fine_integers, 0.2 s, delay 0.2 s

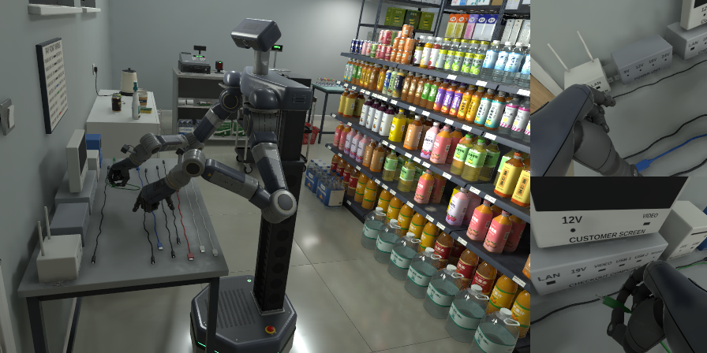R 572 -92 73, 22 26 -94, 71 -70 -3, 0, tips 18 38 105, 19 58 107, 6 45 62, -10 43 56, -22 42 50. L 441 274 157, 0 -35 -94, -100 -1 0, 72, tips 15 12 123, 15 -106 124, 6 -44 74, -10 -40 66, -21 -39 60. Base. Camera 491 1434 752, -32 -87 -37, -95 30 10
57173,-9207,7314,-27211,-11277,-4678,0,1835,3787,10541,1901,5781,10728,615,4521,6242,-1009,4311,5584,-2205,4185,5048,44110,27420,15704,20355,-20232,3637,7179,1509,1227,12300,1549,-10551,12379,597,-4353,7411,-973,-4039,6633,-2096,-3877,5999,0,0,0

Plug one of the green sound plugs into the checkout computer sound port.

56713,-16673,7214,-29134,-7148,-4823,0,2036,5475,9453,2184,4117,9646,618,4523,6234,-1020,4332,5572,-2168,4186,5039,44112,27426,15694,20365,-20237,3616,7167,1501,1195,12310,1568,-10563,12422,597,-4352,7402,-978,-4061,6621,-2073,-3875,5999,10,3,0
